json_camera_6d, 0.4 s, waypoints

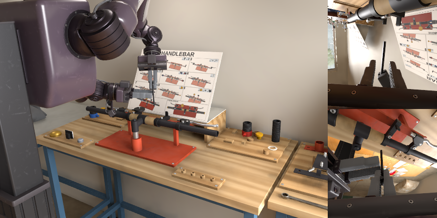R -42 -87 1186, 3 97 -23, 100 -4 -4, 4. L -56 -57 1190, 100 7 -1, 3 -32 95, 26. Base. Camera 545, -5 -95 -32
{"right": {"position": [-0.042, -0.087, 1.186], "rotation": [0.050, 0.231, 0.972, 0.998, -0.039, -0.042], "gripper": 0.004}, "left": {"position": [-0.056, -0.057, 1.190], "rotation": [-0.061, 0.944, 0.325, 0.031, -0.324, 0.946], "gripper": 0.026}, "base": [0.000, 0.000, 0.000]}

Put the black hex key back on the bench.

{"right": {"position": [-0.041, -0.087, 1.186], "rotation": [0.061, 0.230, 0.971, 0.998, -0.039, -0.053], "gripper": 0.000}, "left": {"position": [-0.047, -0.056, 1.189], "rotation": [-0.061, 0.943, 0.326, 0.030, -0.325, 0.945], "gripper": 0.026}, "base": [0.000, 0.000, 0.001]}
